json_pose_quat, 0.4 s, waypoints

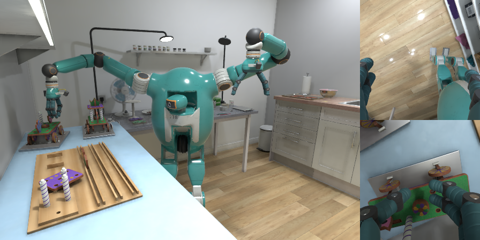R 175 -689 155, 1 0 -100, 100 6 1, 25, tips 0 -22 146, 12 21 147, -12 21 147. L 316 314 299, 0 0 -100, 0 -100 0, 126, tips 0 75 145, 12 -74 147, -12 -74 147. Base. Camera 1285 28 414, -97 -3 -25, -3 100 0
{"right": {"position": [0.175, -0.689, 0.155], "rotation": [0.001, 0.685, 0.729, 0.004], "gripper": 0.025, "thumb": [0.000, -0.022, 0.146], "index": [0.012, 0.021, 0.147], "middle": [-0.012, 0.021, 0.147]}, "left": {"position": [0.316, 0.314, 0.299], "rotation": [0.001, 1.000, 0.001, 0.001], "gripper": 0.126, "thumb": [0.000, 0.075, 0.145], "index": [0.012, -0.074, 0.147], "middle": [-0.012, -0.074, 0.147]}, "base": [0.000, 0.000, 0.000]}

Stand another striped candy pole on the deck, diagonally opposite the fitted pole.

{"right": {"rotation": [0.001, 0.684, 0.729, 0.005], "index": [0.012, 0.020, 0.147]}, "left": {"position": [0.317, 0.313, 0.299]}, "base": [0.025, 0.021, 0.042]}
